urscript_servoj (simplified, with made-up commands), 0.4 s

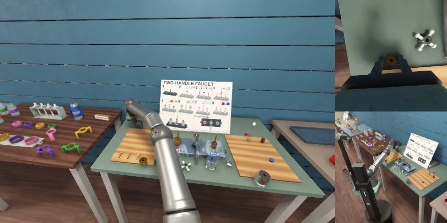R joints -149 -70 -122 39 -67 74 49, 781 -238 20, 24 -24 -94, -72 -70 0, 43. Torso joints 377. Base. Camera 4 94 595, 68 -54 -49, -62 -79 0
servoj([-2.5992, -1.2145, -2.1302, 0.6749, -1.1760, 1.2987, 0.8543])
rq_move(155)
set_torso([0.377])
set_base([0.000, 0.000, 0.0000])

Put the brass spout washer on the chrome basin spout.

servoj([-2.5981, -1.2180, -2.1314, 0.6806, -1.1783, 1.2923, 0.8583])
rq_move(172)
set_base([0.000, 0.000, -0.0002])
